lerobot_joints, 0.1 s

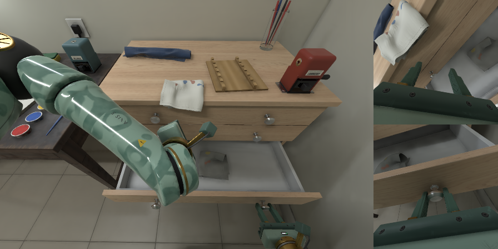R joints 16 64 -75 123 -37 -79 136, 368 -287 515, 85 -1 -53, -1 -100 1, 34. L joints 123 9 -112 132 81 -123 103, 521 20 765, 80 -2 -61, -56 -41 -72, 65. Torso joints 87. Base. Head 0 50. Camera 274 0 1108, 64 0 -77, 0 -100 0
{"right_j1.pos": 16.0, "right_j2.pos": 64.3, "right_j3.pos": -75.3, "right_j4.pos": 122.6, "right_j5.pos": -36.6, "right_j6.pos": -79.5, "right_j7.pos": 136.1, "right_grip.pos": 31, "left_j1.pos": 123.0, "left_j2.pos": 9.4, "left_j3.pos": -112.3, "left_j4.pos": 132.0, "left_j5.pos": 81.2, "left_j6.pos": -122.6, "left_j7.pos": 103.2, "left_grip.pos": 59, "t1.pos": 87.2, "forward.pos": 0.0, "left.pos": 0.0, "turn_left.pos": 0.0, "pan.pos": 0.1, "tilt.pos": 50.1}

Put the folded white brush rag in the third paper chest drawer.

{"right_j1.pos": 16.1, "right_j2.pos": 64.3, "right_j3.pos": -75.4, "right_j4.pos": 122.6, "right_j5.pos": -36.5, "right_j6.pos": -79.3, "right_j7.pos": 136.0, "right_grip.pos": 22, "left_j1.pos": 124.8, "left_j2.pos": 9.6, "left_j3.pos": -114.8, "left_j4.pos": 134.1, "left_j5.pos": 78.2, "left_j6.pos": -124.8, "left_j7.pos": 98.9, "left_grip.pos": 60, "t1.pos": 87.1, "forward.pos": 0.0, "left.pos": 0.0, "turn_left.pos": 0.0, "pan.pos": 0.1, "tilt.pos": 50.1}
